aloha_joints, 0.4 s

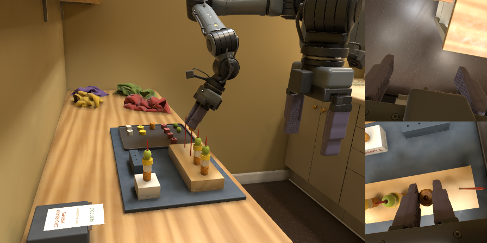R joints 88 29 -116 120 -67 -44 -1, 442 -126 161, 50 0 -87, 0 -100 0, 21. L joints -36 122 25 123 -64 13 143, 390 372 293, 0 0 -100, 0 -100 0, 94. Torso joints 712. Base. Camera 746 806 471, -27 -92 -30, -96 27 4
[-0.624, 2.130, 0.439, 2.145, -1.110, 0.235, 2.491, 1.00, 1.542, 0.509, -2.024, 2.103, -1.162, -0.775, -0.023, 0.23, 0.712, 0.000, 0.000, 0.000]

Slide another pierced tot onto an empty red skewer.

[-0.625, 2.130, 0.439, 2.145, -1.109, 0.235, 2.491, 1.00, 1.388, 0.502, -2.095, 1.953, -0.911, -0.881, -0.254, 0.22, 0.712, 0.000, 0.000, 0.000]
